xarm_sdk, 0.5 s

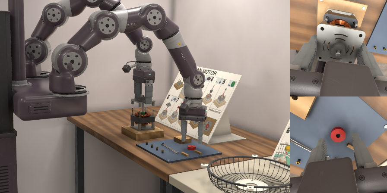R 499 -271 40, 0 -1 -100, 71 -71 1, 50. L 442 -1 144, 0 0 -100, 0 -100 0, 75. Base. Camera -441 -1586 493, 48 86 -18, 87 -49 2
right.set_servo_cartesian([499.4, -271.4, 40.4, 179.5, 0.2, 45.0])
right.set_gripper_position(451)
left.set_servo_cartesian([442.1, -1.2, 144.3, -179.9, 0.0, 0.0])
left.set_gripper_position(678)
base.move(0.0, 0.0, 0.0)

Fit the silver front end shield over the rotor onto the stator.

right.set_servo_cartesian([499.2, -271.4, 40.5, 179.5, 0.2, 45.0])
left.set_servo_cartesian([441.1, -1.0, 132.1, -179.9, 0.0, 0.0])
left.set_gripper_position(588)
